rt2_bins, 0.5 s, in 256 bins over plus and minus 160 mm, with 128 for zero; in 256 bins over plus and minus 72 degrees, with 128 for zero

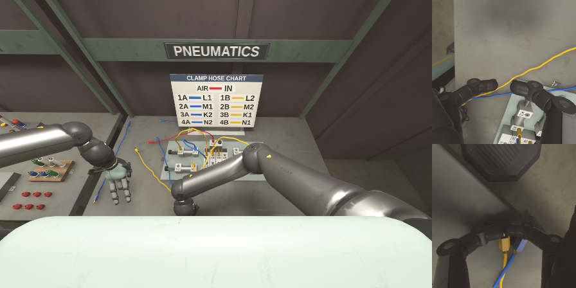R 203 136 4, -7 6 -100, -75 66 9, 0, tips 0 -10 128, 23 96 135, 0 7 130, -23 98 133. L 345 406 164, -8 0 -100, 99 15 -8, 15, tips 0 17 129, 23 -103 129, 0 -16 131, -23 -100 131. Base. Head 0 57. Camera 124 4 817, 54 0 -84, 0 -100 0

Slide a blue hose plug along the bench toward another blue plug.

0 127 102 146 129 130 136 255 128 129 128 128 122 132 128 127 127 128 122 132 128 128 128 128 128 128 224 128 128 128 128 128 128 128 128 128 128 128 128 128 128 128 128 128
